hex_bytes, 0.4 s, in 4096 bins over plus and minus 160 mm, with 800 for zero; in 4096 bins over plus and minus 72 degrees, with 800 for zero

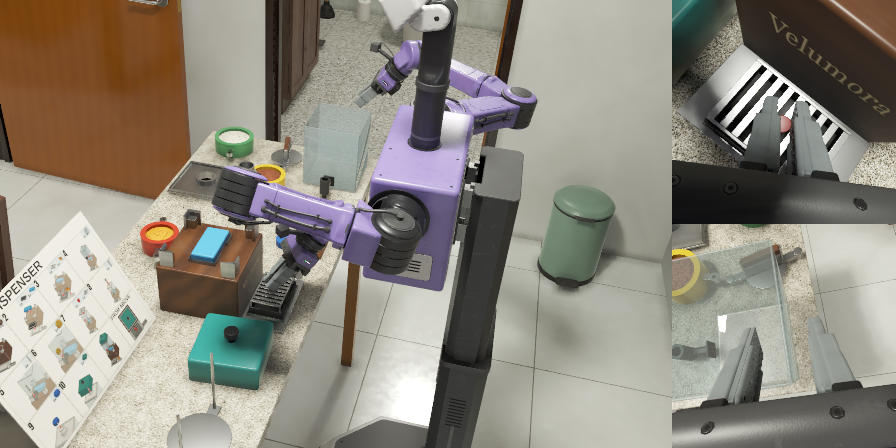R 126 982 2042, -65 74 17, 25 0 97, 40. L -89 1138 1380, -61 77 -19, -29 0 96, 13. Base. Camera 1206, 3 57 82, 100 -5 0

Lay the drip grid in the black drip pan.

80080080080080080091D7D880281B8057FF7FBFFF800800800
